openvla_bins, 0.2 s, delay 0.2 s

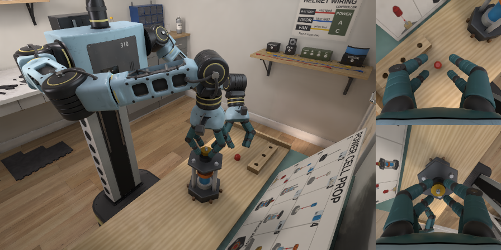R 50 61 570, 1 83 56, -96 -15 24, 18, tips 19 -17 131, 19 18 131, -19 18 131, -19 -18 131. L 181 67 750, 6 100 -2, -100 6 -6, 38, tips 19 27 131, 19 -27 131, -19 -27 131, -19 27 131. Base. Camera 553, -1 -83 -56

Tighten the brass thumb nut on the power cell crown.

128 129 128 128 128 128 18 128 128 128 128 128 128 128 128 128 128 128 128 128 128 128 128 128 128 86 128 128 128 128 128 128 128 128 128 128 128 128 128 128 128
